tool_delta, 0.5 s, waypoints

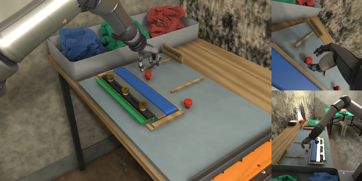R 32 509 893, 0 100 0, 83 0 55, 37, tips 13 15 104, 20 64 106, 5 64 105, -8 34 55. Base. Camera 582, -2 57 82, 100 3 0

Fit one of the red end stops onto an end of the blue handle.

R500500522500500500490t500504500i500495499m501496500r500500500 B500500500
